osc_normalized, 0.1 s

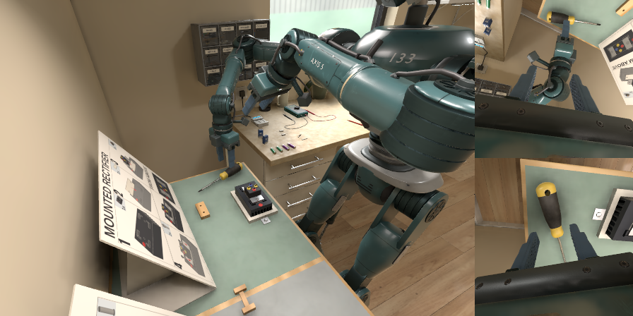R 430 -258 71, 0 1 -100, -33 95 1, 50. L 368 -144 297, 18 -61 -77, 96 27 1, 54. Base. Camera 647 416 528, -31 -79 -54, -92 39 -5

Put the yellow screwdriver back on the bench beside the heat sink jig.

[0.000, -0.001, 0.075, 0.000, 0.000, 0.000, 0.08, 0.000, 0.000, 0.000, 0.000, 0.000, 0.000, 0.01, 0.000, 0.000, 0.000]
